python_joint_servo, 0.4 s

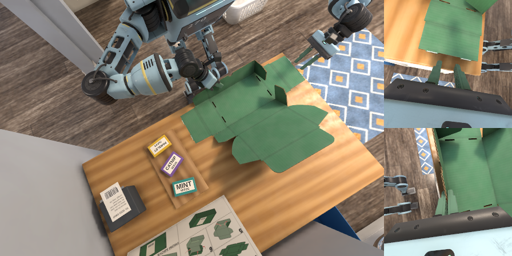R joints 117 59 -84 139 -101 58 -11, 411 -111 905, 26 54 -80, 96 -2 29, 3. L joints 96 63 -60 104 -69 76 -55, 500 251 882, 0 -62 -79, -100 0 1, 30. Torso joints 335. Base. Camera 704 -348 1581, -26 6 -96, 49 87 -8
right.servo_j([2.046, 1.022, -1.460, 2.420, -1.756, 1.017, -0.193])
right.gripper.move(0.003)
left.servo_j([1.674, 1.100, -1.047, 1.808, -1.205, 1.329, -0.953])
left.gripper.move(0.030)
torso.move(0.335)
base.move(0.000, 0.000, 0.000)

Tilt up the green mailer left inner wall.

right.servo_j([2.030, 1.043, -1.456, 2.424, -1.756, 0.982, -0.199])
right.gripper.move(0.000)
left.servo_j([1.686, 1.066, -1.087, 1.829, -1.238, 1.288, -0.908])
